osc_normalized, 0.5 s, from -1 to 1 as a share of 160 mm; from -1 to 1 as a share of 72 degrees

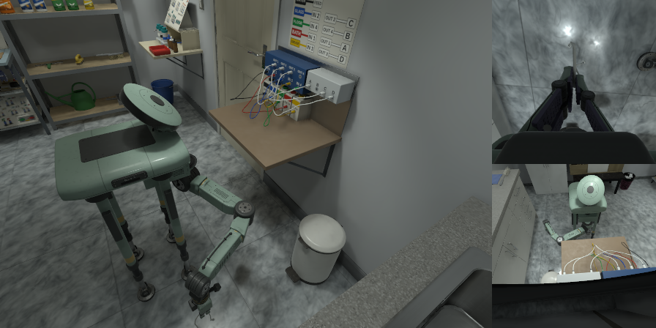R 78 -521 355, 0 0 -100, -10 100 0, 3. Base. Camera -9 -960 1495, 41 66 -63, 86 -51 2

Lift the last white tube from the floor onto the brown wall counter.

[0.000, 0.000, 0.238, 0.000, 0.000, 0.000, 1.00, 0.000, 0.000, 0.000]
